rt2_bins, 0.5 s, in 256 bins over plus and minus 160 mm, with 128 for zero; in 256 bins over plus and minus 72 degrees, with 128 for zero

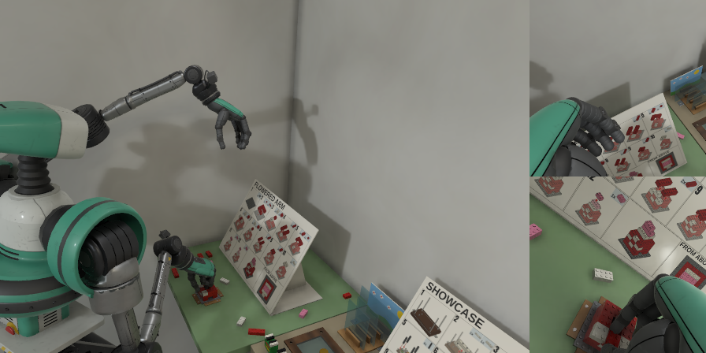R 419 -144 40, 4 5 -100, 87 -50 1, 4, tips 15 34 124, 15 61 125, 7 44 67, -10 41 59, -21 40 54. L 509 -197 500, -27 -22 -94, -82 57 10, 45, tips 15 -17 124, 21 -77 125, 4 -77 125, -13 -77 122, -28 -80 109. Base. Camera -427 -862 878, 79 47 -38, 52 -85 3

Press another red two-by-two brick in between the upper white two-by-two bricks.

0 131 126 126 128 128 128 255 129 129 127 128 127 127 128 128 127 128 129 127 128 129 127 128 128 128 128 128 128 135 128 128 128 128 128 128 128 128 128 128 128 128 128 128 128 128 128 128
